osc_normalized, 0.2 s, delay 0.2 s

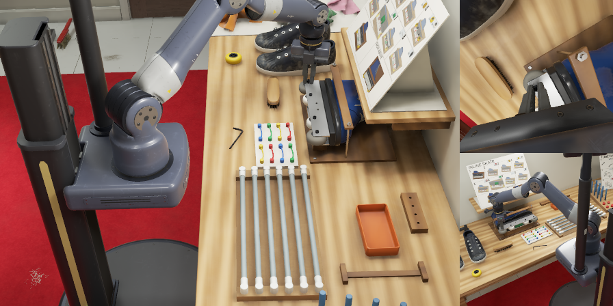R 532 362 96, -1 0 -100, 97 -23 -1, 9. Base. Camera 326 -1271 1144, -2 78 -63, 100 0 -4

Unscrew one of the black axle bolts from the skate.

[-0.001, 0.000, 0.026, 0.000, 0.000, 0.000, 1.00, 0.000, 0.000, 0.000]
